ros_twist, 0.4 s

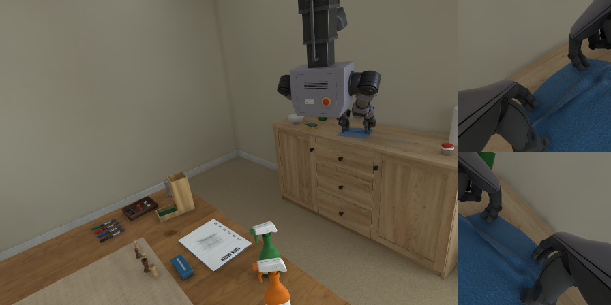R 694 -81 865, 0 3 -100, 100 7 0, 54, tips 15 11 124, 24 81 125, 5 79 125, -11 40 66, -27 38 59. L 696 77 865, 0 -3 -100, -100 8 0, 54, tips 15 -11 124, 24 -80 126, 5 -80 125, -11 -40 66, -27 -37 59. Base. Camera -1539 -556 1737, 71 59 -39, 58 -80 -16

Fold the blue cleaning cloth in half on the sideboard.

right_twist: {linear: {x: -0.001, y: 0.001, z: 0.002}, angular: {x: 0.00, y: 0.00, z: 0.00}}
right_gripper: {position: 0.040}
right_thumb: {thumb_x: 0.000, thumb_y: 0.017, thumb_z: 0.000}
right_index: {index_x: -0.001, index_y: -0.018, index_z: 0.000}
right_middle: {middle_x: 0.000, middle_y: -0.020, middle_z: -0.001}
right_ring: {ring_x: 0.000, ring_y: 0.000, ring_z: 0.000}
right_little: {little_x: 0.000, little_y: 0.000, little_z: 0.000}
left_twist: {linear: {x: 0.000, y: 0.000, z: 0.000}, angular: {x: 0.00, y: 0.00, z: 0.00}}
left_gripper: {position: 0.040}
left_thumb: {thumb_x: -0.001, thumb_y: -0.015, thumb_z: 0.000}
left_index: {index_x: -0.003, index_y: 0.021, index_z: 0.000}
left_middle: {middle_x: 0.000, middle_y: 0.018, middle_z: -0.001}
left_ring: {ring_x: 0.000, ring_y: 0.000, ring_z: 0.000}
left_little: {little_x: 0.000, little_y: 0.000, little_z: 0.000}
cmd_vel: {linear: {x: 0.000, y: 0.000}, angular: {z: 0.000}}
